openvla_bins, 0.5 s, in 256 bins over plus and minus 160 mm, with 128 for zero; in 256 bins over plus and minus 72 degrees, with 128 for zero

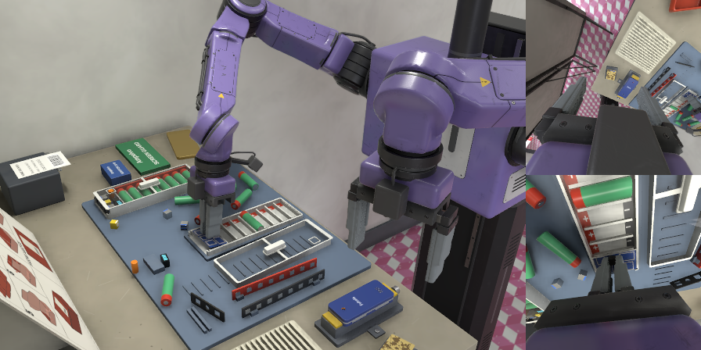R -105 107 1131, -7 92 39, 57 36 -74, 11. L 162 95 703, 0 86 51, -80 -31 52, 94. Base. Camera 1505, 0 -86 -51

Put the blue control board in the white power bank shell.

127 137 130 140 131 122 0 128 128 128 128 128 128 255 128 128 128
